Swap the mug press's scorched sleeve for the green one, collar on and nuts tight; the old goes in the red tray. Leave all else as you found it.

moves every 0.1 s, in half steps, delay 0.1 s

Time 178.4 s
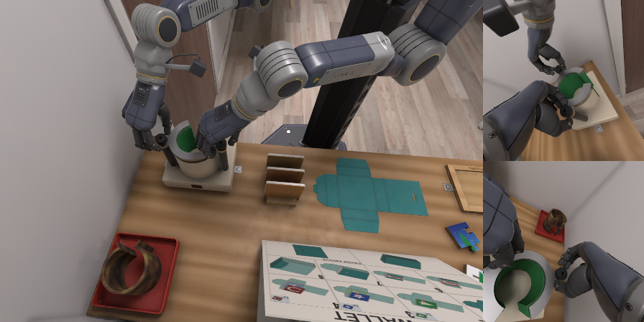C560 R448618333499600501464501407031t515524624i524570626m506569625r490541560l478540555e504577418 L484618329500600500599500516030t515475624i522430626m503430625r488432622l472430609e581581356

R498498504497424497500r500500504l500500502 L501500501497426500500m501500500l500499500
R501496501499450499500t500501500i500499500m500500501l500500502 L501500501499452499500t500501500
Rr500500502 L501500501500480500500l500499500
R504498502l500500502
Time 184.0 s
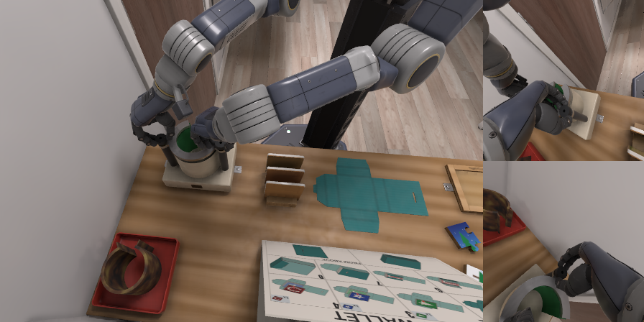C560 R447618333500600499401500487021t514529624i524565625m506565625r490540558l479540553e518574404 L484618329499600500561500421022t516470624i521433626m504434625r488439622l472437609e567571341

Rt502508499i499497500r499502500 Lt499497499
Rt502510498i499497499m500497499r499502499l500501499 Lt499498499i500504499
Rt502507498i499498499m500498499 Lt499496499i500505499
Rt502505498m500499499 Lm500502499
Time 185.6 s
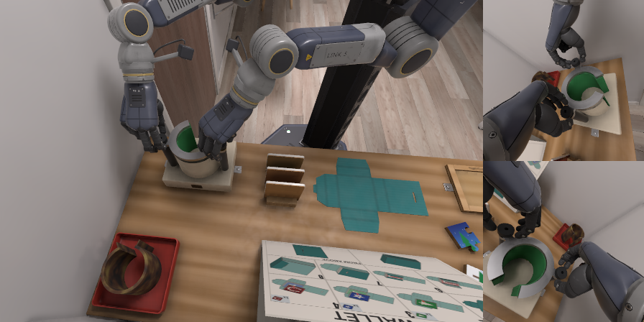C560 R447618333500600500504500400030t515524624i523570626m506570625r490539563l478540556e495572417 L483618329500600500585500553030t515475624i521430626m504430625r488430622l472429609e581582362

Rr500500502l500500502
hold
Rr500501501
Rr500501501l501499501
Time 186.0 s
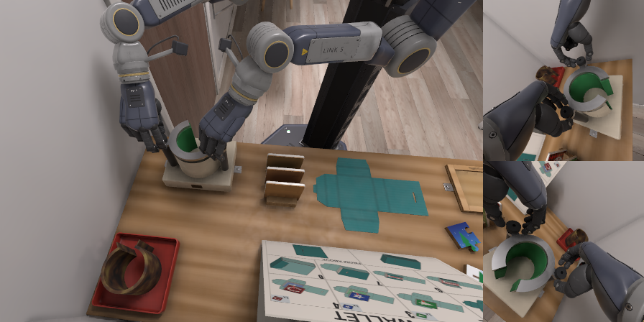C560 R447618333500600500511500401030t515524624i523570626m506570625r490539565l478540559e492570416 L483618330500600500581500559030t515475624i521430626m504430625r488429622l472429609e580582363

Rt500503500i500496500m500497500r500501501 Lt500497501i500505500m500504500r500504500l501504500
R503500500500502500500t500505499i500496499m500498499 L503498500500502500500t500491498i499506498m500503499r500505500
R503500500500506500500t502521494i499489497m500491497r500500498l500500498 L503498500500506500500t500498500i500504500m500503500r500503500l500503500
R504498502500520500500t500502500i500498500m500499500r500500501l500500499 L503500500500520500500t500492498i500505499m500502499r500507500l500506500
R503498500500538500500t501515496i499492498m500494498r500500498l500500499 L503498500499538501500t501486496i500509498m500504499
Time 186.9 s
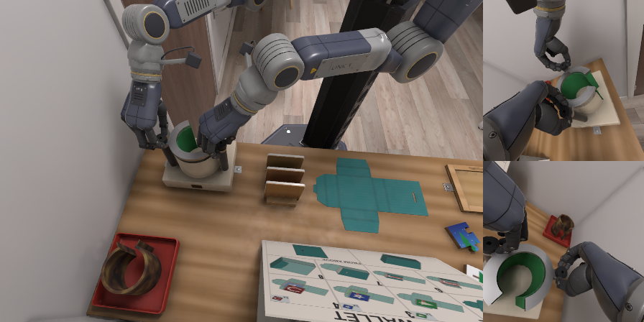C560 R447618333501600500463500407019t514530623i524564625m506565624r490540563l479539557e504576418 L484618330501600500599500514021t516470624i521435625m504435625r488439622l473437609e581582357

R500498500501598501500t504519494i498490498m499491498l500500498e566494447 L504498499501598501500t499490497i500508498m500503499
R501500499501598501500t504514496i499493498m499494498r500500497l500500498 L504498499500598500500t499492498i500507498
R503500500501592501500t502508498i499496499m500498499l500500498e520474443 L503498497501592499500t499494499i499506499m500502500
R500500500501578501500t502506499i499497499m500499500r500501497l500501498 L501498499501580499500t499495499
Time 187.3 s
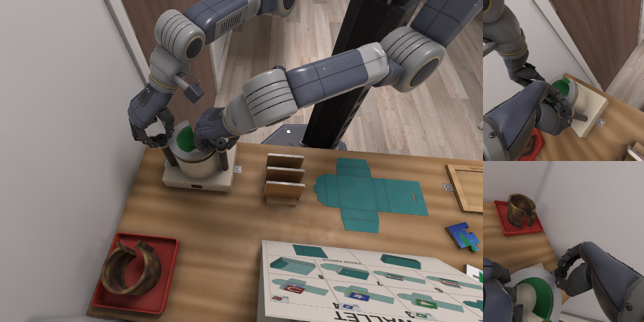C560 R447618333501600499410500457020t515530624i524564625m506564625r490540560l479540554e517576408 L484618329500600499582500443021t516470624i522434626m504434625r488439622l473437609e572576345

R501498501501558501500t501504499i499498499m501500500 L503498500500558500500t499496499i499505499m500502499
R501498501503530500500t501503499r499502499l500501499 L503498500500528500500t499497499
Ri500499500m500501500r499501501l500500501 Lt499499500i500504499m500501500
Rt502504499m500499500r500501502l500500502 Lm500501500
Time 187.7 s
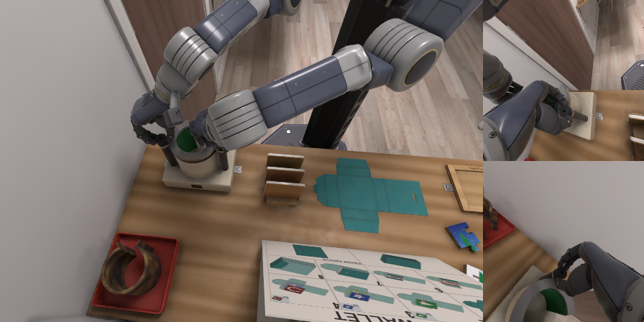C560 R447618333500600499400500500022t515528624i523565625m506565625r490541557l478541552e518571400 L484618329499600500550500414022t516471624i521433626m504434625r488439622l473437609e563567338

Rt502508498i500497499m500498499
R501500501500492500500t501505499i500497499r500501500l501500500 L503498500501492499500i500503499
R501500501500476500500t500501500i500499500m500499500r500500499l500500499 L503498500501476499500t500499500i500501500m500501500
R501498501500452500500t500498500i500502500m500502500 L501500501499452499500t500501500i500499500m500499500r500499500l500499500
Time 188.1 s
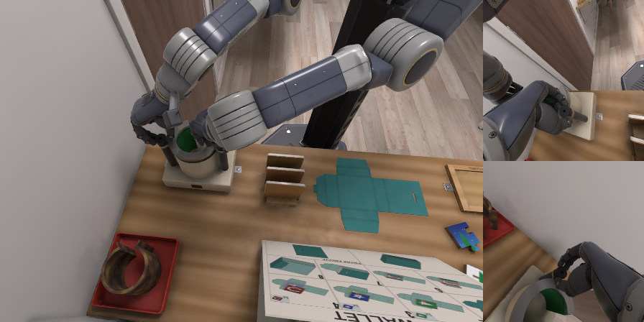C560 R447618333500600500400500497022t515528624i524565625m506565624r490542559l478541554e518571400 L484618329500600500552501415023t515471624i521433626m504433625r488439622l473437609e563568338

R501498501500424500500t499497500i500503500m500504500 L501500501499424499500t500503500i500497500m500497500r500497500l500497500
R501498501499404501500t499497500e468526560 L501500504499404499500t500504500i499497500m500496500r500496500l500496500
R503498503497398500500e441518566 L501498504499398501500
R503500503499398499500i500502500e427504554 L498498504499400501500m500500499
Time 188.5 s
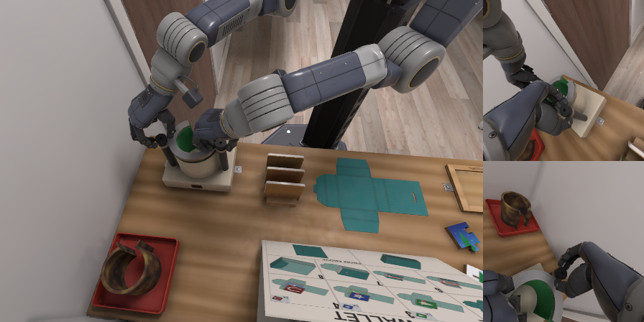C560 R447618333500600501421500438028t515525624i524567625m506569624r490542558l478541553e512577414 L484618329501600500593499463029t515474624i521430626m504430626r488436622l472434609e577579350

R501498501499400499500m500500501r500498503l501499502e418488538 L497500503500402500500m500501500e525520559
R500500503499404499500r500499505l501498503e420476517 L499500501500404500500r500495500l500495500e506510565
R500500506499414499500r500499503l501498503 L500500503499414499500t500501500r500494500
R501498504499428499500r500500502l501499503 L500500503499428499500
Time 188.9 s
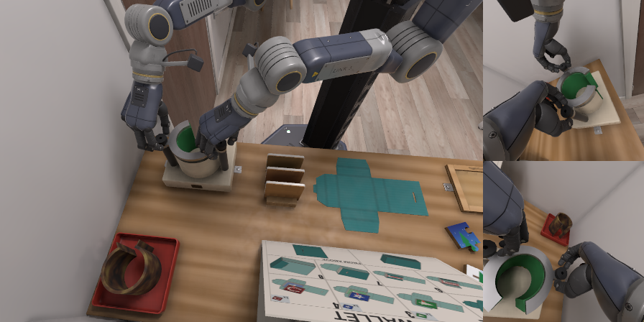C560 R447618333499600501484501401030t515524624i524569625m506569625r490540562l479539555e496573418 L483618329500600501594500535030t515475624i520430626m504430626r488433622l472431609e581582362

R503496500499456499500m500501500r500500502l500500502 L501500501499456501500i501501499l500498500
Rr500501503l500500502
R504498502r500500502
Rr500500502l500500502
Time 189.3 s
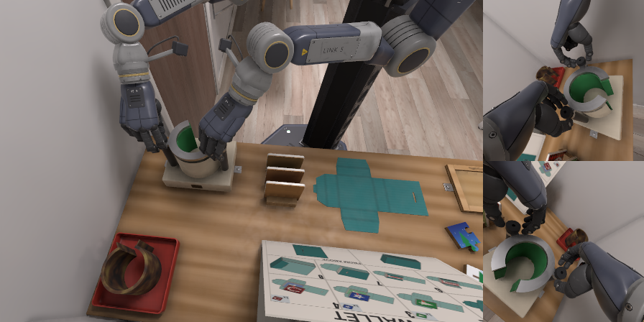C560 R447618333500600500511500401030t515524624i524569625m506570625r490541564l479539558e492571416 L483618329499600500581501559030t515476624i521431625m504431626r488429622l472428609e580582363

R501498501500500500500
hold
Rm500499500 Lt500496500i500504500m500504500r500505500l500504500
R503500500500502500500t501512498i499494499m500494498r500500499l500501499 L503498500500502500500
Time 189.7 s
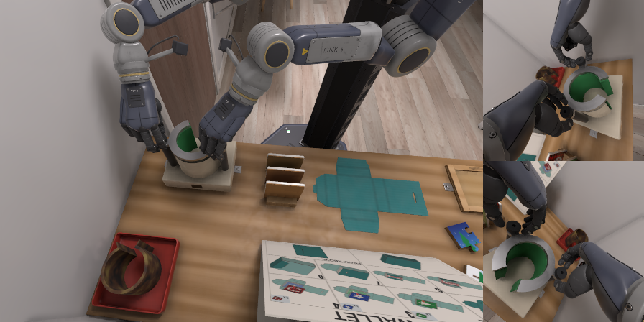C560 R447618333500600500511500401030t515524624i524569625m506570625r490540566l479539560e492570416 L483618330500600500581500559030t515476624i521431625m504431626r488430622l472428609e580582363

R504500502500512500500t500502500i500498500m500497500r500500501l500501500 L503498500500512500500i500501500m500502499
R504498502500530500500t501511498i499495499m500494498r499500500 L503500500500530500500t501485496i499506498m500504498r500504500l500505500
R503498500500550500500t503525491i498488497m499488496r500500498l501500498 L503498500500550500500t501484495
R503500500501574501500t504532487i498485495m499485493r500500497l501500497 L503498500500572500500t501483495i499507498e501498463
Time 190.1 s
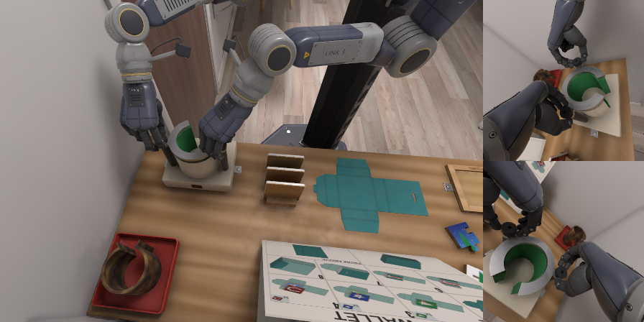C560 R447618334501600500494500400022t515529624i524566625m506566625r490540566l478540559e497574419 L483618330500600500590500544022t516471624i521434625m504435624r488436622l472434609e581582362

R503498497501588501500t504528488m499487494r500500497e560524496 L504498499500588500500t501482494i500509498m501504499e493492446
R502498496500594500500t503526490m500486495r500500497l501500498e570516473 L503498497500596500500t501480493i500511497m501505498
R500498497500598500500t503521493i498489497m500489496r500500497l501500498e568504456 L503498497501598501500t501481494
R500498500501598501500t502517495i499492498m500492498l500500498e553492448 L501498499501598501500t500482494m500507498r500502500l500501500
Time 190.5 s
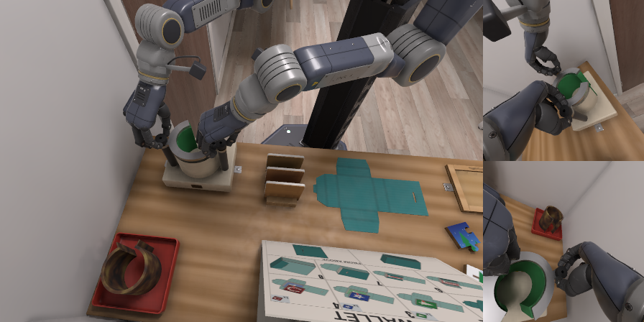C560 R447618333501600500433500426019t515530623i524564624m506565624r490540562l479540556e511578414 L484618330501600499598499479020t516469623i521434625m504434625r488437622l472436609e577579351

R500500500501598501500t502513496i499494499m500494498r500500497l500500498 L501498499501598501500t500484495i499511497
R500500500501588501500t501509498i499496499m500496499l500500498 L503498500500588500500t500486496i499509498m500506499
R500498500501572501500t501506499i499498500m500497500r500501497l500501498 L503498500500574500500t499488497i500508499m501505499
R501498501501546501500t501504499i500499500m500499500 L503496500501548499500t499491498i500506499m501504499
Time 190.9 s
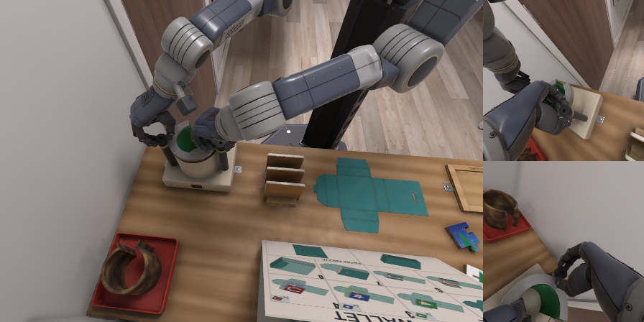C560 R447618333500600499401500485021t515529624i523564625m506565625r490540559l479540553e515573404 L484618329500600499562500422021t516469624i521433625m503435625r488439622l472437609e564569339

R501498501503520500500t501504499l500501499 L503498500501518499500t499493498i500505499m501503499
Rt501503499i500500499r499501500l500501500 Lt499497499i500504499m500503499
Rr499501501l500500501 Lt499498499i500503499m500502499
R501500501500498500500t501505499i500499500r500500501 Lt499499499i500502499
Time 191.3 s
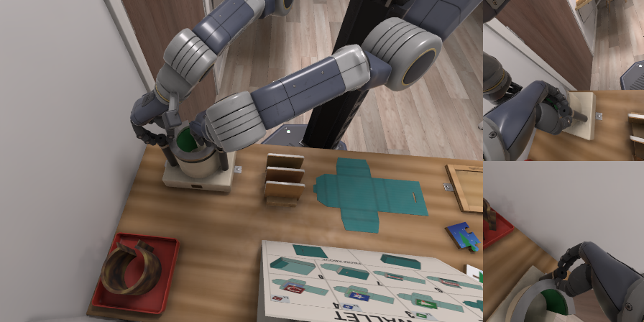C560 R447618333500600500400500500022t514528624i524565625m506565625r490541557l478541552e515572402 L484618329500600500550500413022t515470624i521433626m504434625r488439622l472437609e562567338

R501500501500486500500t501502500i500499501m500499500 L503498500500486500500t500499500i500501500m500501500
R501498501500466500500t500499500i500500501m500501500r501500499l500500499 L501498501500466500500t500499500i500500501m501500500
R503500503500440500500t500498500i500502500m500502500r500500499 L503498503499440499500t500501500i500498500m500498500r500498500l500498500
R503500503500414500500t499497500i500503500m500504500e485526555 L503500503499414499500t500503500i500497500m500497500r500496500l500496500
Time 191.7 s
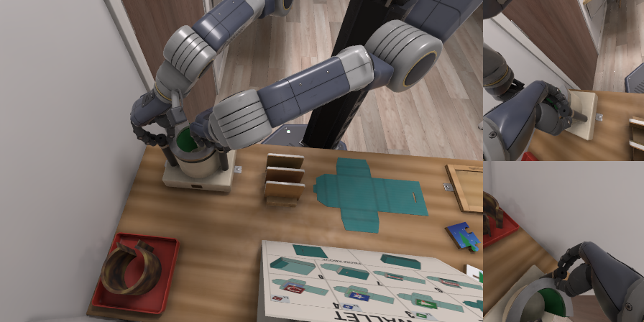C560 R447618333500600500401500487023t515527624i524565626m506565625r490541558l478541553e515573404 L484618329500600500560500420024t515471624i522433626m504433626r488439622l472437609e565570340

R501498501499402499500e458520564 L500500503499402501500i500497499m500497500r500496500l500496500
R501496501499398499500i500502500r500499502l500500501e437506559 L500498503499400501500
R503498503499400499500t500499500r500499504l501499504e426492547 L498498504500400500500t500502500i499500500r500496500l500495500e538524558
R500500503499404499500i500501500l501499503 L497500503500404500500r500495500e518514563
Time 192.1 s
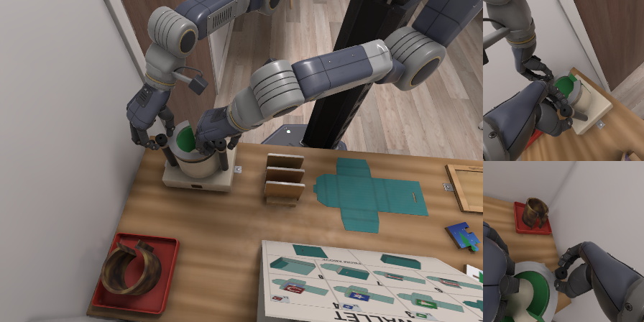C560 R448618333500600501433501426029t514524624i524568626m506569625r490541558l478541552e507578417 L484618329500600500598500479029t515474624i522429625m504430626r488435622l472433609e578580352

R498500504499408499500i500501500l500500502 L499500501500410500500t500502500e502506558
R501498501499418499500r500500502l500500502 L500500503500420500500i500501500m500501500
R501496501499438499500r500500502 L500500503497438500500
R501496501499466499500r500500502 L501500501497466500500
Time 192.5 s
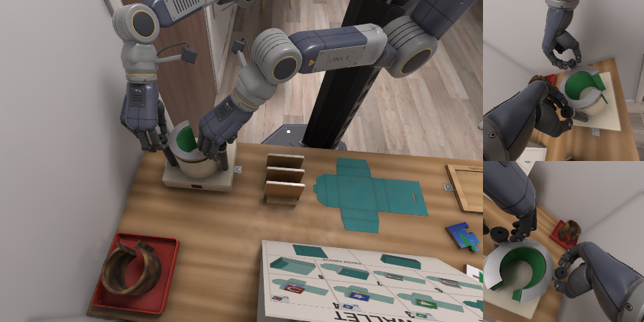C560 R447618333500600501502501400030t514524624i524569625m506569625r490540562l478540556e492571418 L483618329500600500586500551031t515476624i521430626m504430626r488430622l472428609e580582364

Rr500500502l500500502 L501498501
Rt501500500r500500502
Rr500500502
Rt500504500i500496500m501496500l501499501 Lt500496501i500505500m500504500r500504500l500504500
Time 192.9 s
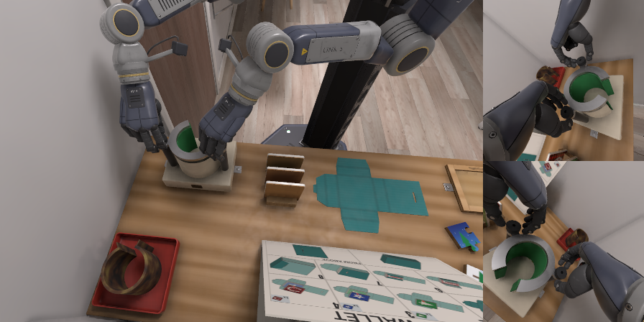C560 R447618333500600500511500401030t515524624i524569625m506569625r490540564l478540558e491570417 L483618329500600500581501559031t515476624i521430626m504431626r488430622l472428609e580582364

R501500501500502500500t501509499i499495499m500496499 L501500501500502500500t501492499i500505499m500503499
R503500500500510500500t500500501i500499500m500499500 L501500501500510500500t501500500i500502500m500502500r500502500l500501500
R503498500500526500500t500505499i500497499m500497499 L503498500500526500500t501492498i500504499m500502499r500506500l500505500
R503498500500546500500t501514496i499492498m500493498r500501498l500501498 L503498500500546500500t501486496i500508498m500504499l500505500
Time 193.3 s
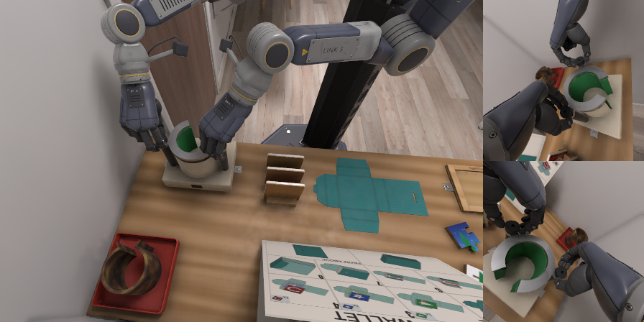C560 R447618333500600500505500400025t515527625i523566625m506567625r490540566l479539559e493572418 L483618330500600499584500554026t515474624i521434625m504433625r488433622l472431609e580582363

R504498499500574500500t503525491i498487496m500488495r500500497l500500497e554530508 L504498502501574499500t502477493i500512497m500506498e503498462
R503498497501594501500t503522493i498489497m500489496e578530487 L503498500501594501500t502476492i499513496m500506498e497492435
R503498497501600501500t503519494m500490497r500500497l501500498e583520466 L504498499501600501500t502478493
R501498499500602503500t503516495i499492498m499492498r500500497l501501498e577504453 L504498499500602500500t501482495i499511497r500501500l500501500
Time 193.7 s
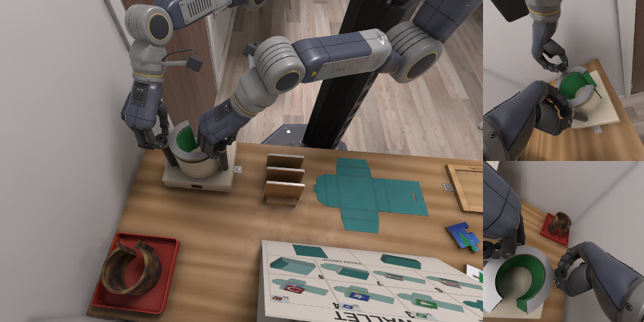C560 R447618333501600500456500410020t514529624i523564625m506565624r490540563l479539557e504577418 L483618330500600500600500507021t516470624i521435625m504435625r488439622l472437609e581581356

R500498500501602501500t503514496i499494499m499494498l501501498e560490444 L501498499500602500500t500487496i500509497m500505498
R503500500501598501500t502509498i500496499m500496499r500500497l500500498 L501498499503598500500t499492498i500507498m500503499
R501500499501586501500t500506498i500497499m500498499l500500498 L503498500503586500500t499495499i500505499m500502500
R500498500501570501500t500504499i500498499m500498499r499501497l500500498 L503498500500570500500t499497499i500504499
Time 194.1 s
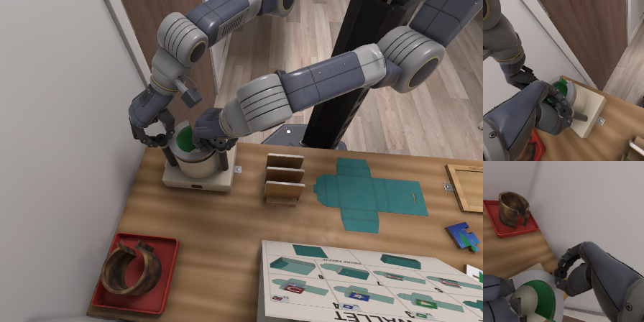C560 R447618333500600499406500466020t515529624i524565625m506564625r491540560l479540554e516576408 L484618329500600500576500436021t516470624i521434625m504435625r488439622l472437609e570574343

R503498500501544501500t501504499i500499500m500499500r499501499l500501499 L503498500500544500500t499498499m500501499
Rt502506499r499502500 Lt499499499i500503499m500501499
Rt502511498i499497500m500497499r500502500 L504498502i499505499m500502499
Rt502509498r500501499l500501499 Lt499495499i499507499m501503499
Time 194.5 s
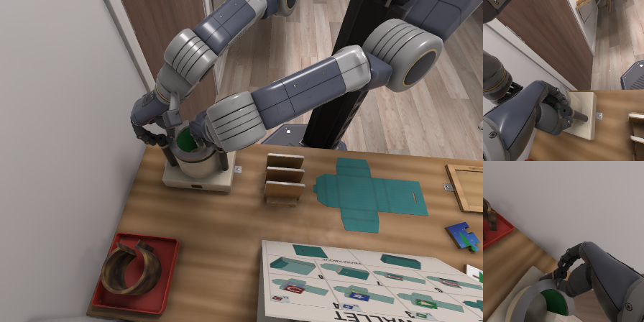C560 R447618333500600499400500500022t514527624i524564625m506565625r490541558l479541553e516572401 L484618329499600500550500413023t516471624i521433625m504434625r488440622l472438609e562567338

Rt502505499i499498499m500498499r500501499 Lt500492498
R501500501501484499500t501501500i500499500m500499500r500500499 L503498500500484500500t500497499i500503499m500501499
R501500501501464499500t500499500i500501500m500501500r500499501l500499501 L503498500500464500500t500501500i501499500m499499500
R501498501500438500500t499498500i501502500m500502500r500499501 L501500501499436499500t500503500i500497500m499498500r500498500l500498500
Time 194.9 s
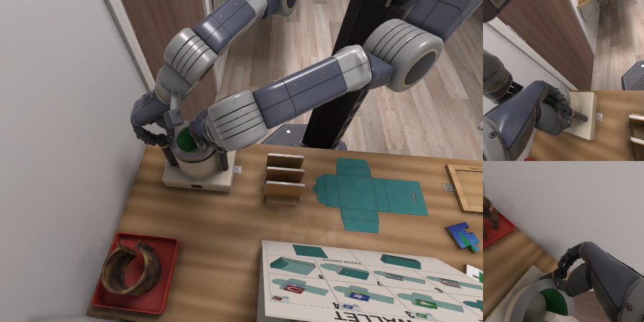C560 R447618333500600500400500491022t515527624i524565625m506565625r490542557l478542552e516573404 L484618329499600500557500418023t515471623i521433626m504433625r488440622l472438609e566570340

R501498501500412500500t499497500i500503500m500504500e482524555 L500500503499412499500t501503500m500498500r500497500l500497500
R501498501497400500500t499497500i500503500e457520562 L501500504500402500500
R501498504497398500500e437508559 L501498504500398500500
R501498504499400499500t500499500i500502500m500501500r500500502l501499502e423494547 L498498504500400500500
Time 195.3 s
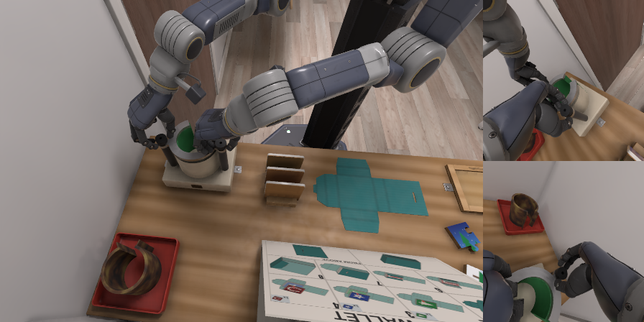C560 R447618333500600501421500438028t514525624i524567625m506568625r490541558l478541553e512577413 L484618329500600500593500462028t516473623i521430626m504431625r488437622l472435609e576578348

R500500503499402499500r500499504l501498503e415478530 L497498503500402500500e516514561
R500500503499408499500t501500500r500500504l501498503 L499500501500408500500t499501500r500493500l500493500e499506561
R500498506499420499500r500500504l501499503 L500502503499420499500t499502501
R503496503499442499500l500500502 L501500501497442500500
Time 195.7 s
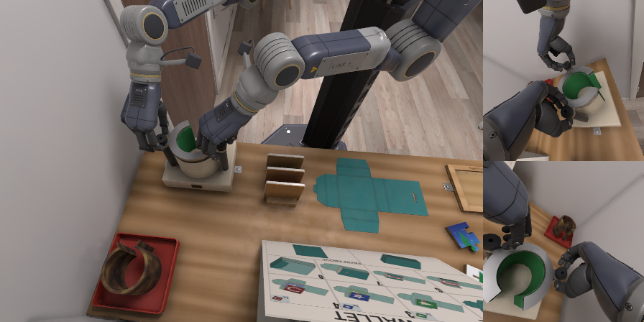C560 R447618333499600501484500401030t514524624i524569625m506569625r490541562l479539556e496574420 L483618329500600501593500536029t516474623i521430626m504431625r488435622l472433609e581582361

R503496500499472499500r500500502l500500502 L501500501499472501500m500499500
R503498500r500500502 L503500503500494500500
Rl500500502
hold
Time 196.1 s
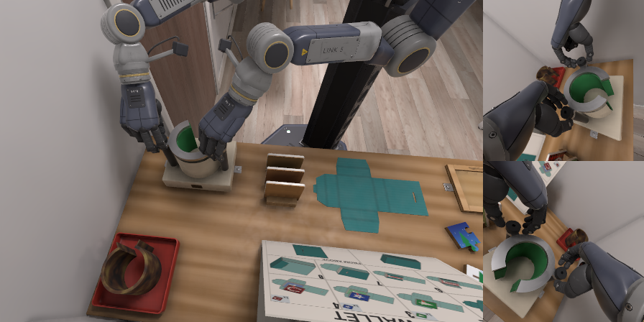C560 R447618333500600500511500401030t515524624i524569625m506569625r490541565l479538558e491570418 L483618329499600500581501559031t515476624i521430626m504431625r488430622l472428609e580582363

Rr500499501l500501501
Rt500503500i500496500m500497500 Lt500496500i500505499m500503500r500504499l501504500
Rt500505499i500497499m500498499 L501500501500502500500t500495499i500504499m500501500
R503498500500504500500t502521494i499490497m500490496r500500498l501500498 L503500500500506500500t502481495i500511497m500504499r500504500
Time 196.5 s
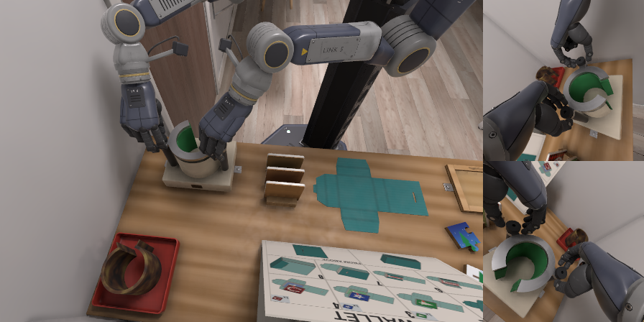C560 R447618333500600500510500401028t515525624i524568625m506568625r490540566l478539560e491570418 L483618330500600500581500558027t515474624i521433625m504432625r488432622l472430609e580582363

R503498500500520500500t500503500i500498500m500499500r500501500l501500500 L503498500500520500500t503468487i499517494m501508497r500505500l500505500
R503498500500540500500t501515496i499492498m500493498r500501498l500500499 L503498500500538500500t503472490i499515496m501507498
R503498497500564500500t503528489i498486496m500487495r500500497l500500498e545528507 L501498499500564500500t503471489i499516495e502500470
R503500497501586501500t504531487i497484495m499485494e571530491 L501498499500586500500t502473490e498494448
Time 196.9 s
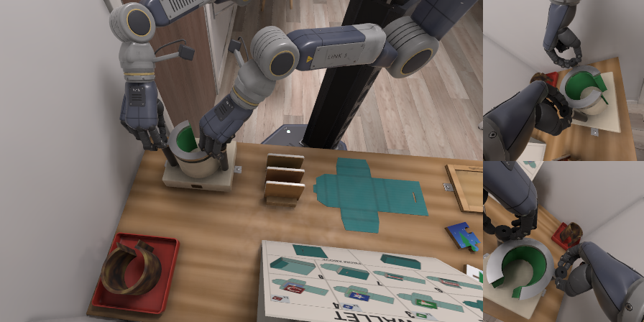C560 R447618333501600500480500402020t514530624i524564625m506565624r490541564l479539558e497574420 L484618330501600500595500532020t516469624i520435625m504434624r488437621l472435609e581582360

R503498497501596501500t504527490i498486496m499487495r500500497l501501497e582522473 L503498497501596501500t502475490i500515495m500506498r500502500l500502500
R500498497501598501500t504523492i498489497m499489496r500500497e576510459 L503498497501598501500t501481494i500512497m500505499
R499498499501598501500t504516495i499492498m501492498l501501498e566496447 L501498499500600500500t500487496i500509498m500503499r500501500l500501500
R500500500501598501500t503512497i499495499m501495499r500500497l500500498 L501498499500600500500t500491497i500508498m500502499
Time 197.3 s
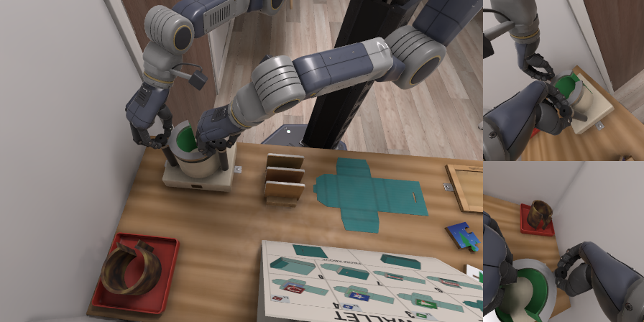C560 R447618333501600500425500434019t514530624i524563625m505564624r490540561l479540555e511578415 L484618329500600500595499469020t516469624i521434625m504434625r488439621l472437609e578580352

R500500500501592501500t502507498i499497499m501498499l500500498e520476443 L501498499501594501500t500495499i500506499m500501500
R500500500501580501500t501505499i499498500m500498500r500501497l500500498 L501498499501580501500t499497499i499505499m500501500
R503500500501558501500t501504499i499499500m500499500l500501498 L503498500500558500500i499505499
R501498501501528501500t502503499i499500500m499500500r499502500l500501500 L503498500500528500500
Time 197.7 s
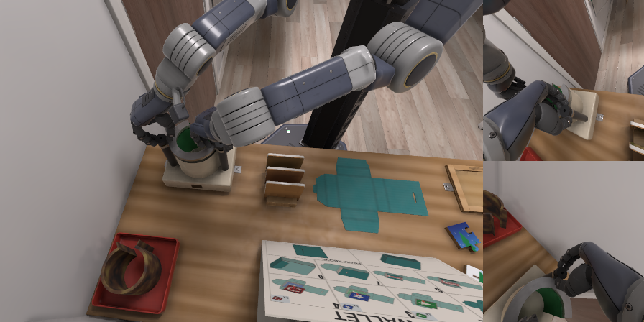C560 R447618333500600499400500496022t514528624i524564625m506565625r491541557l479540552e517572402 L484618329500600500553500415022t515470624i521433626m504434625r488439621l472437609e563568338

Rr499501502l500500501 L503498500500508500500i500507498
Rt502503500r500500503l500499503 Lt500494499
Rt502506499i500499500m501499500
R501500501500494500500t501504500m500499500l500500501 L503498500500494500500t500497499i500504499
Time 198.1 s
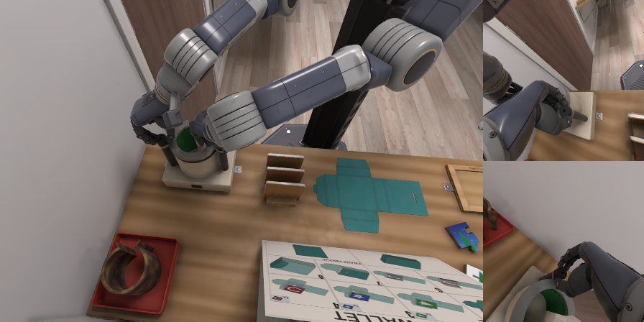C560 R447618333499600500400499499023t515527624i523565625m505565625r490542560l478540554e516572401 L484618329500600500550500414022t515470624i521434625m504434625r488439621l472437609e562568338

R501500501500476500500t500501500i500499500m500499500r500500499l500501499 L503498500500476500500t500499500i500501500m500501500
R501500501500452500500t500498500i500501500m499501500 L501500501500452500500t500501500i500499500m500499500r500499500l500499500
R501500501501424499500t500497500i500503500m500503500 L500500503500424500500t500503500i499497500m500497500r500497500l500497500
R501498501500406500500l500500499e467522561 L500500503499404499500m500497500r500497500l500497500
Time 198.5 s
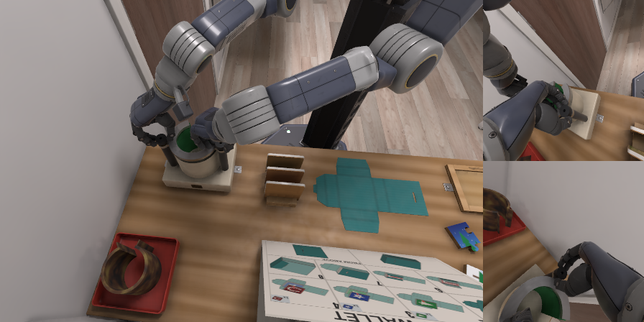C560 R447618333500600501407500464025t515526624i523566626m505566625r490541559l478541554e516576407 L484619329500600500578500437025t515472624i522431626m504432625r488438621l472436609e570575344

R503496503497398500500m500502500e441514566 L500498503499398499500m500498500
R503500503499398499500i500502500l501500500e427500554 L500498506500400500500r500499500l500499500
R501498501499400499500i500502500m500501500r500500502l501499503e418486538 L498498504499402501500e528520562
R500498503499402499500m501501500r500498503l501498503e419474518 L499500501499404501500t501502500r500494500l500494500e506512565
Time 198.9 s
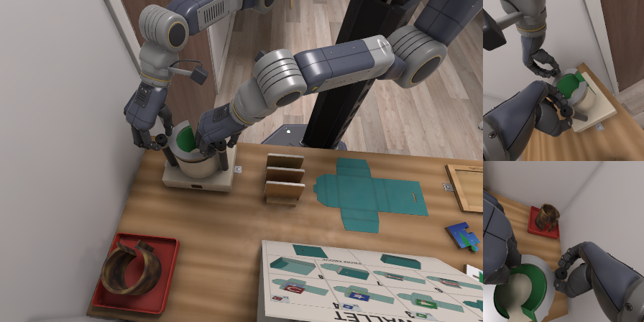C560 R447618333500600501450501413029t515524624i523568626m505568625r490541559l478541553e506577417 L484618329500600500600500500028t515473624i521430626m504431625r488436621l472434609e579580353

R500500506499414499500m501501500r500498504l500499502 L500500503500414500500
R500498503499428499500l500500502 L500500503500428500500
R501496501499456499500m500501500r500500502l500500502 L501500501499458501500
Rr500500502l501499502 L501500501499486499500
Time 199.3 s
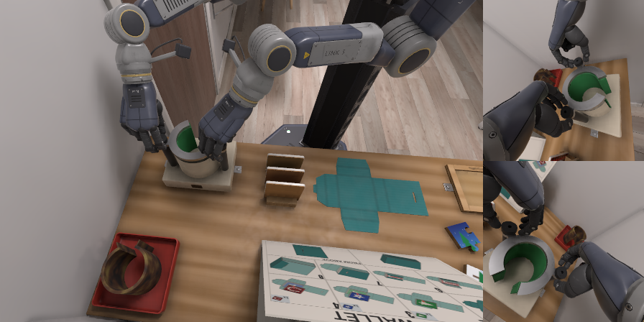C560 R447618333500600500510500400030t515524624i523569626m506569625r490539563l479540557e491570418 L483618329499600500582501558030t515475624i521430626m504431625r487430621l472428609e580582363

Rl500500502
Rr500500502l500500502 L503498503500500500500
Rr500501501
Rt500504500i500496500m500497500 Lt500498500i500504500m500503500r500503500l500503500
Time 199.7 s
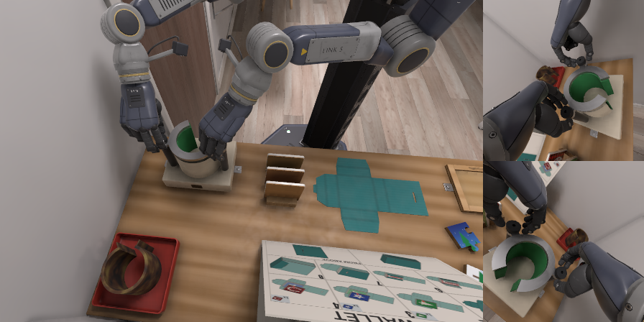C560 R447618333500600500511500401030t515524624i523569626m506570625r490539565l479539559e491570418 L483618329500600500581500559030t515475624i521430626m504431625r487430621l472428609e580582363

R503500500500502500500t500505499i500497499m500498499 L501500501500502500500t500496500m500501500r500504500l500504500
R503498500500506500500t501520494i499490497m500491497r500500498l500500498 L501500501500506500500t501479494i500511497m500505498r500504500
R503498500500520500500t500503500i500498500m500499500r499500500l501500500 L503498500500520500500t500499500i500502500m500501500r500503500l500503500
R503498500500538500500t501514496i499493498m500494498r500500499l500500499 L503498500500540500500t501487497i500508498m500504499r500505500l500505500
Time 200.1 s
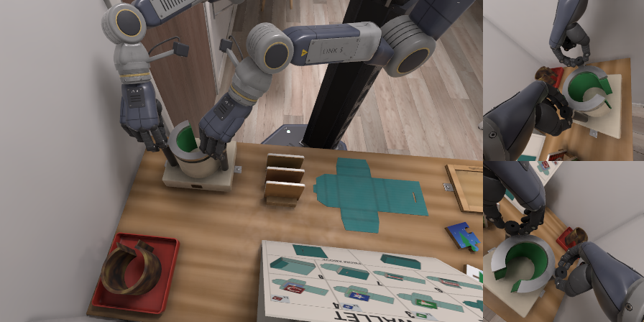C560 R447618334500600500503500400021t515529623i523565625m506566624r490540565l479539559e492571419 L483619330500600500585500553022t516471623i521434625m504434624r488434621l472432609e580582363

R503498497500564500500t503525491i499487496m499489496r500500497l500500497e548526507 L501498499500566500500t502476492i500515496m500506499e504498472
R503498497500590500500t504529489i498485495m499487495l501500497e575530490 L501498499501590501500t502472489i500517494m500507497e499494443
R503498497501600501500t504524491i498487496m500489496r500500497e586522472 L503498497501600501500t501476491i499514495m500505498e487486430
R500498497501602501500t503521493i498489497m500491497r500500497l501501498e579508456 L504498496501602501500t501479493i499513496m501506498r500502500l500502500
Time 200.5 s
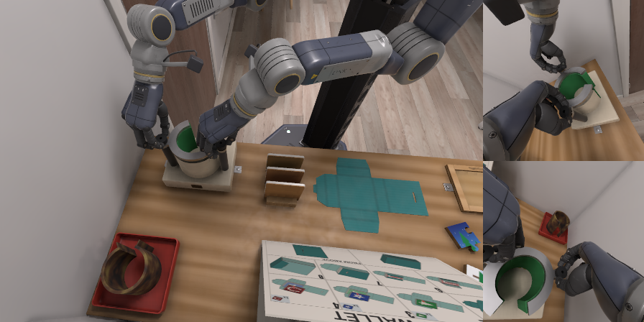C560 R447618333501600500453500412019t514531624i524564625m505565624r490540562l479539556e502576419 L484619330501600500600499503020t516470623i522436625m504435624r488438621l472436609e581581357

R499498499501602501500t503517495i499492498m500493498l500500498e566494444 L503498497501600501500t500486496i499510497m501504499
R500500500501600501500t502513496i499494499m500496499r500500497l500500498 L501498499500600500500t500490498i499509498m501503500r500502500
R500500500503590503500t502509497i499496499m500498499r500501497l500500498 L501498499500590500500t499494499i499507499m500502500
R500498500503576503500t502506499i499497500m500499500l500501498 L501498499503576500500t499496499i499506499
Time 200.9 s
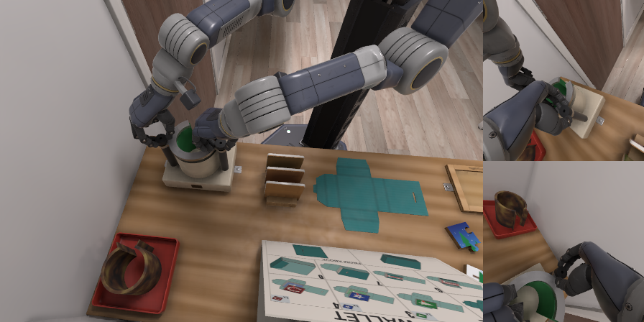C560 R447618333500600499403500476020t515529624i524564625m506565624r491540559l479540554e516575406 L484619329500600499569500428021t516470624i521434626m504434625r488440621l472438609e568572340

R500498500501552501500t502505499i500498499 L503498497501552499500t499498499i500505499
R500498500501524501500m500499500r499502499l500501499 L503498500500524500500t499499500i500505499m500501500
Lt499500500i500504499
Ri499499500m501500500r499501500
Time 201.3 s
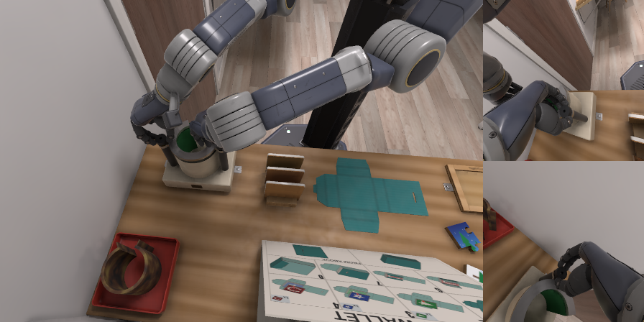C560 R447618333499600500400499500022t515528624i524564625m506565625r490542557l478541552e516572401 L484618329499600500550501413023t516472624i521434626m504434625r488440621l472438609e563567336

Rt502509498i499498500m500499500
R501500501500490500500t501505499i500499500 L503498500499488499500t499500500i500502500m500501500
R501500501500470500500t500499500i501500500m499500500 L503498500499470499500t500499500i500501500m500501500
R501500501500444497500t500498500i501501500m500502500 L501500501500446500500t500502500i500499500m500499500r500498500l500498500
